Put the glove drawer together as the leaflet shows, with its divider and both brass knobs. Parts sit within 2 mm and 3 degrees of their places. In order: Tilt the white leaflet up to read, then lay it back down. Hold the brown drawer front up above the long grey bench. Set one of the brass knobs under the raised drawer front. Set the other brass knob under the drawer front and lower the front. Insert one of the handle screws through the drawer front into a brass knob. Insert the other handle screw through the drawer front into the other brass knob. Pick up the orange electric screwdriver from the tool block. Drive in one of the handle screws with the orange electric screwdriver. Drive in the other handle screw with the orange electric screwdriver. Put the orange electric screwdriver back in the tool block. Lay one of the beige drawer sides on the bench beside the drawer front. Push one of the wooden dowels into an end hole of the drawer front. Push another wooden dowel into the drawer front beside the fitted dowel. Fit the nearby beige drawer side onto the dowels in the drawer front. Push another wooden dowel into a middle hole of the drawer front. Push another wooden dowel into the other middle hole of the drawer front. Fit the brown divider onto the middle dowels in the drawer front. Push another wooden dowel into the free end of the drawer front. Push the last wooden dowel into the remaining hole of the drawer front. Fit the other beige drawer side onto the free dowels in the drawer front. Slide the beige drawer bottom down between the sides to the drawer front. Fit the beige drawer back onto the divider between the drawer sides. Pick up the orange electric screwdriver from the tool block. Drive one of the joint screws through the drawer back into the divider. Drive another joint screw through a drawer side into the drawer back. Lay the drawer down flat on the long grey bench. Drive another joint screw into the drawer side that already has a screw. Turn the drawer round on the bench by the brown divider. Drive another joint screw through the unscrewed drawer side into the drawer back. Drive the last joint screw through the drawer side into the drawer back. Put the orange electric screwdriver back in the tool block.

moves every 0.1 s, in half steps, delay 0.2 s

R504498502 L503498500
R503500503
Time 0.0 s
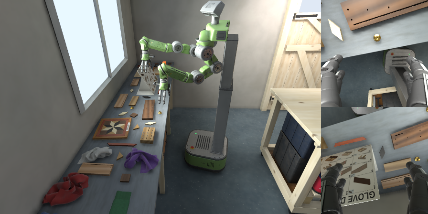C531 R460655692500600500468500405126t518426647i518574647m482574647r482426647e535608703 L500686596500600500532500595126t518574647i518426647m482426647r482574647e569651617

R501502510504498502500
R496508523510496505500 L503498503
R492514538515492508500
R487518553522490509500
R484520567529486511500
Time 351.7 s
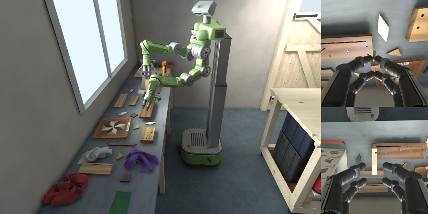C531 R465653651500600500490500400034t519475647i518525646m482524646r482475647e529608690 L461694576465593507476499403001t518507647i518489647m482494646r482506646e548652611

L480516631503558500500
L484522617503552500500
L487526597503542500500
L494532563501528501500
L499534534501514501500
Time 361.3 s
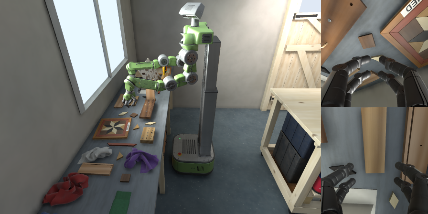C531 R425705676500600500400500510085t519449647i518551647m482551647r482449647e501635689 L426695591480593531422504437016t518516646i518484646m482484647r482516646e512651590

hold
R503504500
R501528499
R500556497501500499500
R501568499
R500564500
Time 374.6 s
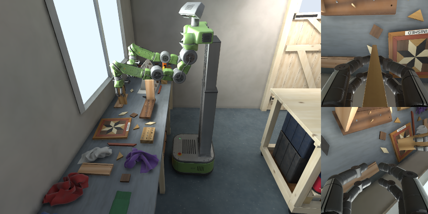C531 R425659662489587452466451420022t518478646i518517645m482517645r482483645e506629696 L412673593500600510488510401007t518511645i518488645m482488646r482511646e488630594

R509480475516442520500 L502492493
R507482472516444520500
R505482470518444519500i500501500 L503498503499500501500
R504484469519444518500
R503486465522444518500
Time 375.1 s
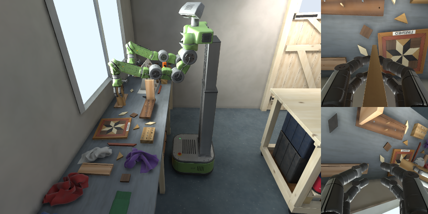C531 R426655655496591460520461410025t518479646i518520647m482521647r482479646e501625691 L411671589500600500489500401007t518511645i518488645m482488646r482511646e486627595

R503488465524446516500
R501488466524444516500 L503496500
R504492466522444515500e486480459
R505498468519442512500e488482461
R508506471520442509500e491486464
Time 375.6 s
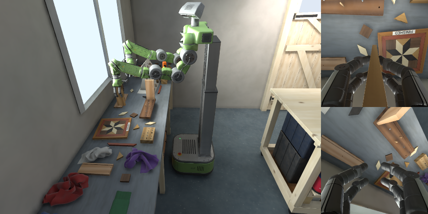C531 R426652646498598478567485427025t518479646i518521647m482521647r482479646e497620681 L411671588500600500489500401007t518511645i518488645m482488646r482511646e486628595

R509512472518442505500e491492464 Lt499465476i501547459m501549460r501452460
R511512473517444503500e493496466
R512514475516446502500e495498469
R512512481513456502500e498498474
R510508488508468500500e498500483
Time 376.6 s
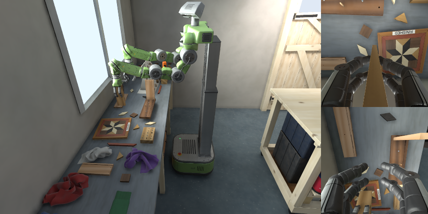C531 R428657636500600500599500489025t518479646i518521647m482521647r482479646e495616668 L411671588500600500489500401007t518511645i518488645m482488646r482511646e486627595

hold
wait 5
R506498503 B497499500
B486494500
B472488500
B458483500
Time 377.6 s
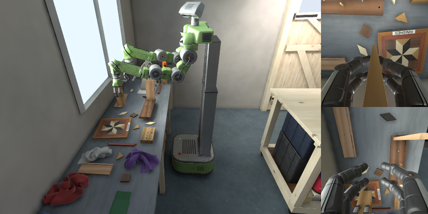C531 R428657636500600500599500489025t518479646i518521647m482521647r482479646e496616668 L411671589500600500489500401007t518511645i518488645m482488646r482511646e486627595

B450479501
B446477501
R507496504 B448478500
B456482500
B469487500
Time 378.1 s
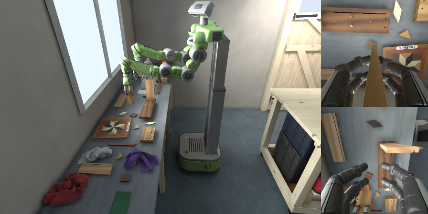C531 R452656642500600500599500489025t518479646i518521647m482521647r482479646e518616675 L434670595500600500489500401007t518511645i518488645m482488646r482511646e509627601

B484493500
hold
hold
hold
hold
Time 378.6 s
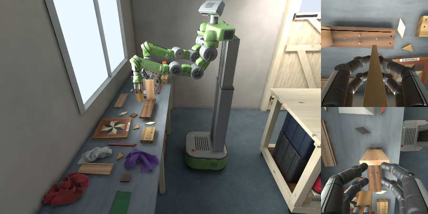C531 R466656648500600500599500489025t518479646i518521647m482521647r482479646e532616679 L448671600500600500489500401007t518511645i518488645m482488646r482511646e522627606

hold
hold
hold
hold
hold
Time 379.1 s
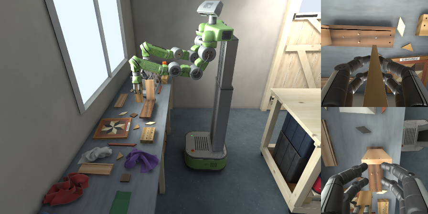C531 R465656647500600500599500489025t518479646i518521647m482521647r482479646e532616679 L448671599500600500489500401007t518511645i518488645m482488646r482511646e523627606

hold
R500498500 L521504519
R501496499 L543510537501500501500
R503494500500500503500 L558520553503500500500
L563524559503500500500
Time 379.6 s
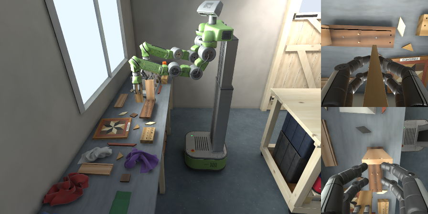C531 R464657647501600500599499489025t518479646i518521647m482521647r482479646e532616679 L448672600500600500489500401007t518511645i518488645m482488646r482511646e523628606

L558530558500500500500
L545534551497502500500
R501500501 L526538531
L509536513
L504524504t500465476m501549461r501452461
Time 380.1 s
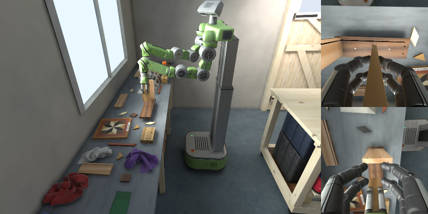C531 R464656646499600500599501489025t518479646i518521647m482521647r482479646e532616678 L462679614499600500489500401007t518511645i518488645m482488646r482511646e537636612

hold
hold
hold
hold
hold
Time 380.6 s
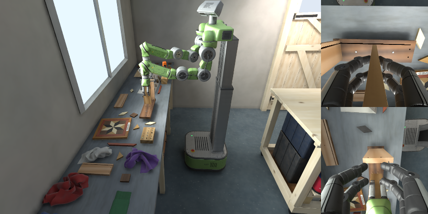C531 R464656646499600500599501489025t518479646i518521647m482521647r482479646e532616678 L463684615500600500488500401007t518511645i518488645m482488646r482511646e538640612

hold
L503498503
L503498503i501547458m501549461r501452461
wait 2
R506518503 L504502502500498503500
R506536503 L507506499
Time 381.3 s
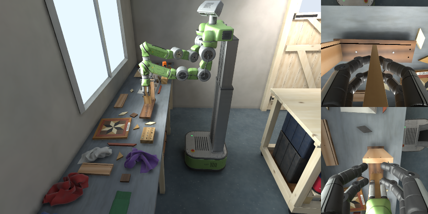C531 R464656646499600500599501489025t518479646i518521647m482521647r482479646e532616678 L463684615500600500488500401007t518511645i518488645m482488646r482511646e538640613

R506540503 L507504499500500503500
R504524502 L504500502
R506512503
hold
hold
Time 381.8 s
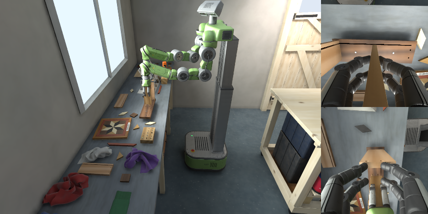C531 R465663646499600500599501489025t518479646i518520646m482521647r482479646e532622679 L463686615498600500489500401007t518511645i518488645m482488646r482511646e540641612

hold
R501504501 L500502500
R501504501499500499500i500501500 L500508500
R504504502t501500500i500501501 L500512500
L501512501
R504506502 L504516502
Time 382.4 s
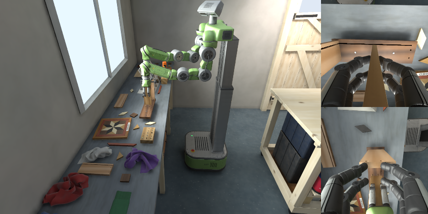C531 R465663646499600500599501489025t518479646i518521646m482521647r482479646e532622679 L463687615498600500489500401007t518511645i518488645m482488646r482511646e540642612

Ri500502501 L501520501
L501524501
L501526501499500499500
Rt500500501i500503501 L503530500t501465475i500546462m500549458r500452459
L503532500
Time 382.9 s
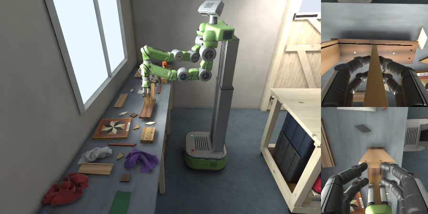C531 R465663646499600500599501489025t519479646i518520646m482521647r482479646e532622679 L463688615497600500489500401006t518511645i518488645m482488646r482511646e539643612

R499508501i500504501
Rt499501500
Ri500504501
hold
L504530502
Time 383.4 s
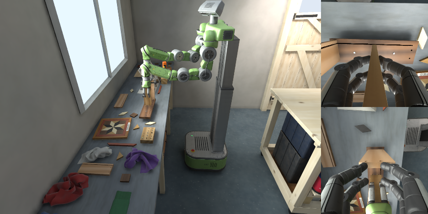C531 R465663647499600500599501489025t518479647i518520646m482521647r482479646e532622679 L463688615497600500488499401006t519511645i518488645m482488646r482511646e539643612

Ri500504501 L504534502
L503536500
L503536500
hold
Rt501500500
Ri500505501
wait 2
L503524500
R500506500 L503512500
L503502500
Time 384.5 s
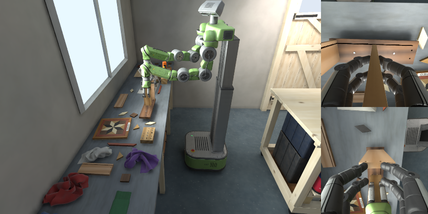C531 R465663647499600500599501489025t519479647i518520646m482521647r482479646e532622679 L463689615497600500488499401006t519511645i518488645m482488646r482511645e539643612

L501494501
Rt500499500i500504502 L497492503
L491492503
Rt500498500 L494496503
Ri500502502
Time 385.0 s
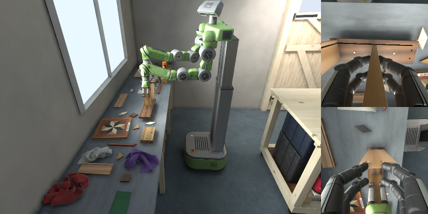C531 R464663647500600500599500489026t519480646i518522646m482521647r482479646e532621679 L462688615498600500489500401006t519511645i518488645m482488646r482511646e539642613

L501500501
hold
Ri500502501
Ri500501501 L503500500500502500500
L503500500500504500500
hold
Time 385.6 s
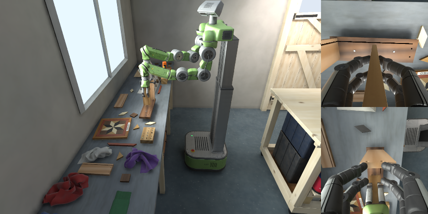C531 R465663647500600500599500489027t519479646i518522647m482521647r482479646e532621679 L461688615498600500489499401006t519511645i518488645m482488646r482511646e538642613

L501502501
L501504501
L501504501
L501504501
Ri500501501 L501504501
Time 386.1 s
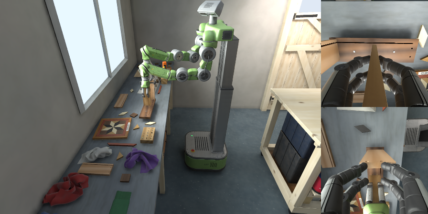C531 R465663647500600500599500489027t519479646i518522647m482521647r482479646e532621679 L461688615498600500487499401006t519511645i518488645m482488646r482511646e538642612

hold
hold
L503508500
R501504501 L503512500
L503514500
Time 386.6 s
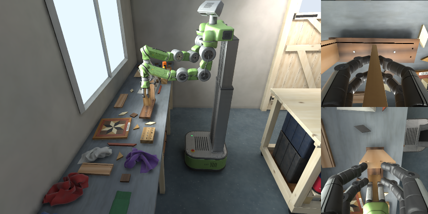C531 R465663647500600500599500489026t519479646i518521647m482521647r482479646e532621679 L461689615498600500487500401006t519511645i518488645m482488646r482511646e538643612

R501506501 L503518500
L503520500
Ri500501500 L503522500
L503526500
L503530500
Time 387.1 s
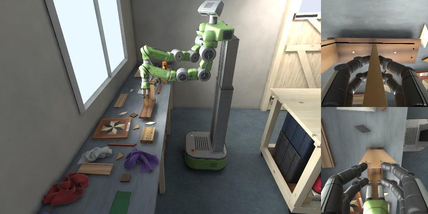C531 R465663647500600500599500489027t519479646i518521647m482521647r482479646e532621679 L461691615498600500487499401006t519511645i518488645m482488646r482511646e538644612

R500506500 L503532500
R500508500t500501501i500501501 L503536500
L503538500
Rt499501501 L503540500
Rt499501500e500502500 L503540500e507528499
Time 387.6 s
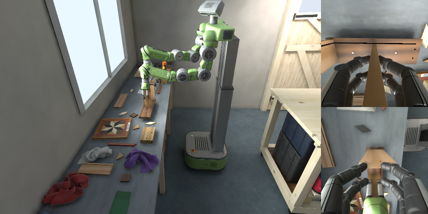C531 R465663647499600500599501489026t519478647i518521647m482521647r482479646e532622679 L461693615498600500487499401006t519511645i518488645m482488646r482511646e538644613

hold
hold
Rt500502500 L503536500501500499500
hold
hold
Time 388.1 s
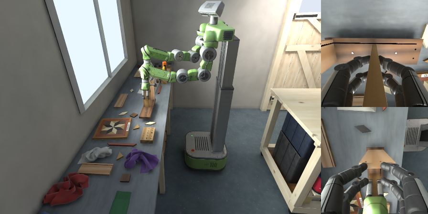C531 R465663647499600500599501489026t518478647i518520647m482521647r482479646e532622679 L461693615498600500487499401006t519511645i518488645m482488646r482511646e537646612

Rt500502499i500502500 L503526500t500473483i500538474m500541472r500460472
L503516500t500490496i500515494m500516494r500484494
L503506500t500501500i500500501m500500501r500500501
R500506500 L503496500t500501500i500499500m500499500r500501500
R503504500 L504480502t500501499i500499499m500499499r500501499
R504498499t501499500i500500501 L504462502t500501499i500499499m500499499r500501499
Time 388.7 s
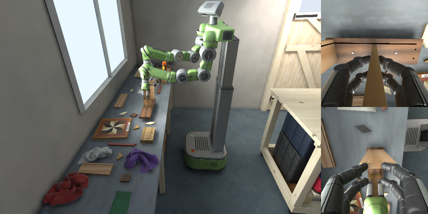C531 R465663647499600500599501489026t518480646i518522646m482521647r482479646e532622679 L461693615498600500487500401009t519512646i518487646m482487647r482513647e537645612

R506484500 L504440502t500505500i500495500m500494500r500506500
R506468500t500499501 L503426500t500512501i500489501m500488500r500512500
R506452503i500499500 L504420502t500509501i500491501m500490500r500510500
R506452503 L504422502m500494500r500506500
R503466503i500499500 L503436503t500501500
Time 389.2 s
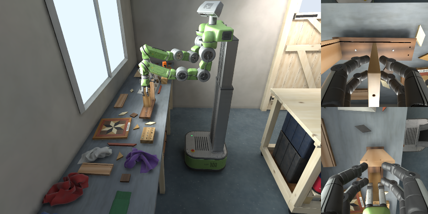C531 R465660646500600500599500489027t519480646i518523647m482521647r482479646e532619679 L461682615498600500487500401022t519519646i518481646m482481646r482519646e537639612

L501450501
L501462501
L501464501
L503478503
hold
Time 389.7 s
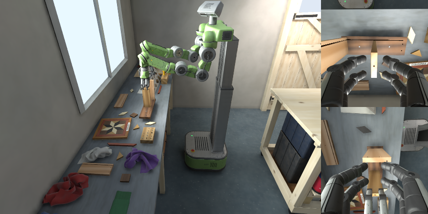C531 R465654646500600500599500489026t518479647i518522647m482521647r482479646e532614679 L461667615498600500487500401033t519524646i518475646m482475646r482525646e536628612

hold
hold
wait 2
L502486473500494503500t500496500i500505500m500505500r500495500
L503472442503488506500
R504498502 L504466408503480509500i500505500
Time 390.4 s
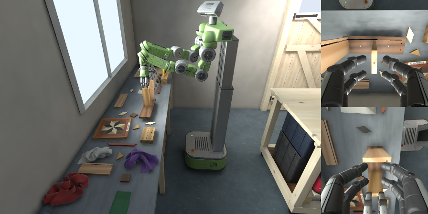C531 R465654646500600500599500489026t518479647i518522647m482521647r482479646e532614679 L461664615498600500487500401033t519524646i518475646m482475646r482525646e536626612

L505472388501476510500t500496500i500505500m500505500r500495500
L502494377498474513500i500504500m500505500r500496500
L503522374497472511500t500496500r500496500
L504550381494472511500t500492497i500513495m500513495r500487495
L504566387493472513500t500500501i500501500m500501500r500499500
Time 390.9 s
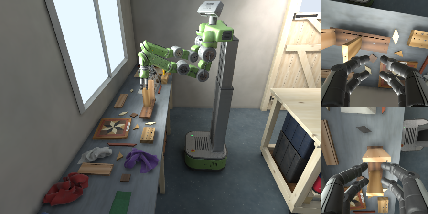C531 R465654646500600500599500489026t518479647i518522647m482521647r482479646e532614679 L461659591490600501504501400020t519518646i518482646m482482646r482518646e538625603

L506574393493474513500t500493498i500512496m500512496r500488496
L509576393491476511500t500503502i500495503m500495503r500505503
L508576391491476511500i500495502m500495502r500505502
L508574388494476511500
L506570387495474513500
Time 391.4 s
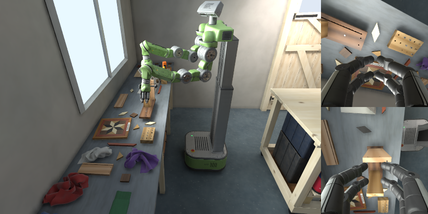C531 R465654646500600500599500489026t518479647i518522647m482521647r482479646e532614679 L461675561482598493528498404004t519512645i518492644m482492644r482509644e540639593

L504568387495474513500
L501568387497474511500
L501568390497474511500
L502566397494476511500
L504560408491478511500
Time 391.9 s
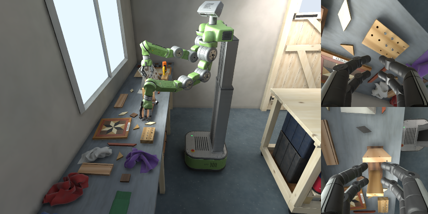C531 R465654646500600500599500489026t518479647i518522647m482521647r482479646e532614679 L462694531476596486549499413015t519516647i518485647m482485647r482516647e541647582

L506548428493482510500
L506534451494488505500
L505516476496494504500
L502504493
hold
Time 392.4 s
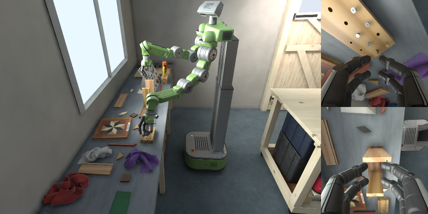C531 R465654646500600500599500489026t518479647i518522647m482521647r482479646e532614679 L462708508472593478563500422015t519516647i518485647m482485647r482516647e540649572

hold
hold
hold
L503510503
L504520504
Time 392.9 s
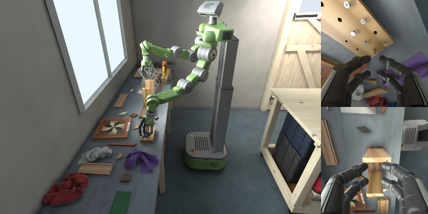C531 R465654646500600500599500489026t518479647i518522647m482521647r482479646e532614679 L462709507471593476564500423015t519516647i518485647m482485647r482516647e540649572

L504524504
L503520503
hold
L503502503
hold
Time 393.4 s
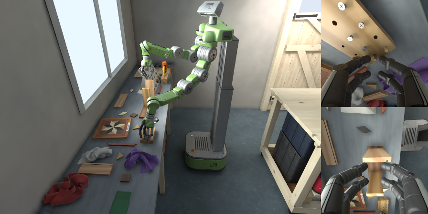C531 R465654646500600500599500489026t518479647i518522647m482521647r482479646e532614679 L462714507471593476564500423015t519516647i518485647m482485647r482516647e540651572

hold
Lt500495500i500505500m500505500r500495500
hold
Lt500495500i500505500m500505500r500495500
Lt500495500i500505500m500505500r500495500
Lt500495500i500505500m500505500r500495500
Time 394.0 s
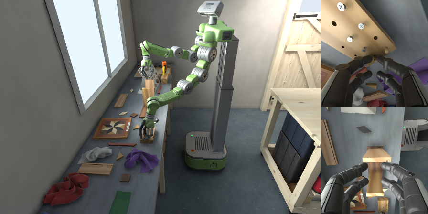C531 R465654646500600500599500489026t518479647i518522647m482521647r482479646e532614679 L462714507471593476564500423008t519512647i518488647m482488647r482512647e540651572

Lt500494500i500505500m500505500r500495500
Lt500498499i500503499m500502499r500498499
Lt500495497i500508496m500506497r500494497
L501496501i500509495
L503488500t500494498i500508497
